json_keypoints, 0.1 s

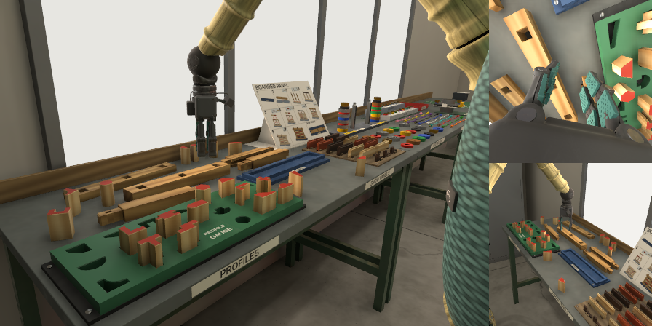R 754 -281 118, 0 0 -100, -56 83 0, 49. Base. Camera 300 518 354, 37 -88 -29, -92 -39 1
{"arm": {"points": [754.0, -281.7, 237.6, 773.5, -309.9, 117.6, 734.8, -252.5, 117.8]}, "base": [0.0, 0.0, 0.000]}

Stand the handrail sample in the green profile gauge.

{"arm": {"points": [778.8, -333.8, 235.3, 794.0, -365.7, 115.4, 765.1, -302.2, 115.2]}}
